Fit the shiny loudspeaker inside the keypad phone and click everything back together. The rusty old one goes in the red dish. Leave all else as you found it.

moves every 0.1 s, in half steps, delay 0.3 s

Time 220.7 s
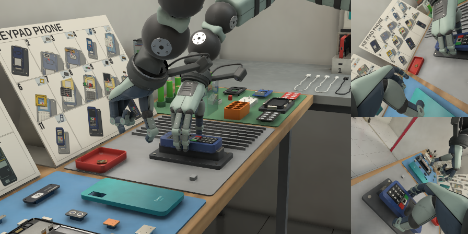C516 R504578484500600501454501411065t513501604i520578606m506579605r492534553e563498545 L478563447500600499570500428040t513497597i513424598m505464562r492466555e524464388

R504496502r500500501
R504480502m500499500
R504462505
R517454518
R532454538e538478534
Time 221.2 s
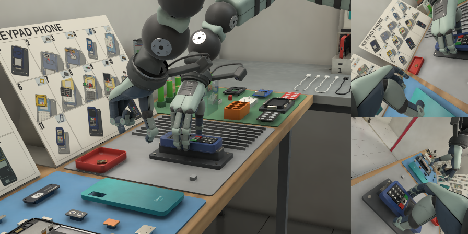C516 R504577484500600501454501411060t513503604i520576606m506576605r492534555e564497545 L478563447500600499570500428040t513497597i513424598m505464562r492466555e524464388

R544460553e550482546
R550466563e558482548
R552470564e560484544
R549472561
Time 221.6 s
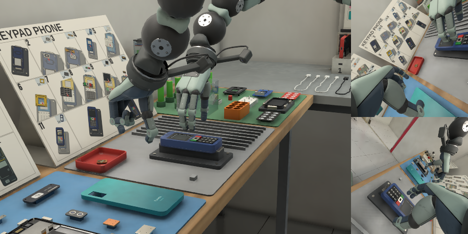C516 R510568491500600500454500411060t513503604i520576606m506576605r492534555e572492552 L478563447500600499570500428040t513497597i513424598m505464562r492466555e524464388

R541478550501500498500
R530482537
R516490520
hold
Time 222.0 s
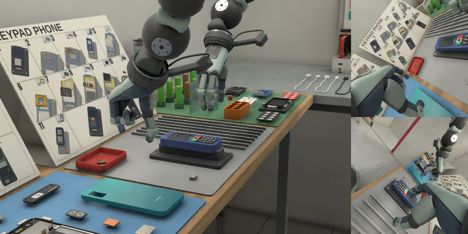C516 R520562504500600500454500411060t513503604i520576606m506576605r492534555e585489561 L478563447500600499570500428040t513497597i513424598m505464562r492466555e524464388

hold
hold
hold
hold
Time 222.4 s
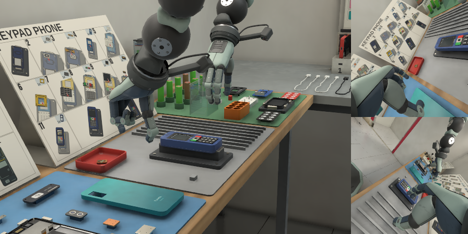C516 R521561507501600501454501411060t513503604i520576606m506576605r492534555e587488562 L478563447500600499570500428040t513497597i513424598m505464562r492466555e524464388

hold
hold
hold
hold
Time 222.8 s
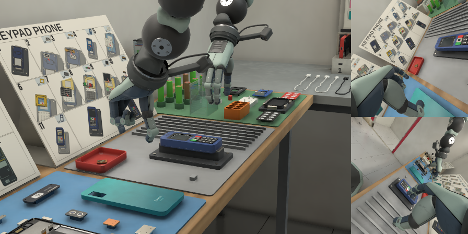C516 R521561507501600501454501411060t513503604i520576606m506576605r492534555e587488562 L478563447500600499570500428040t513497597i513424598m505464562r492466555e524464388

hold
hold
hold
hold
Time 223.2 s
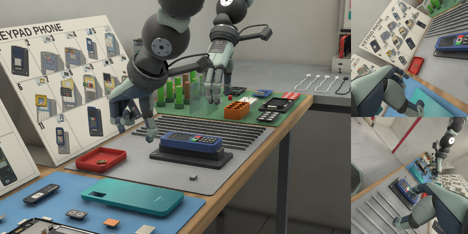C516 R521561507501600501454501411060t513503604i520576606m506576605r492534555e587488562 L478563447500600499570500428040t513497597i513424598m505464562r492466555e524464388

done
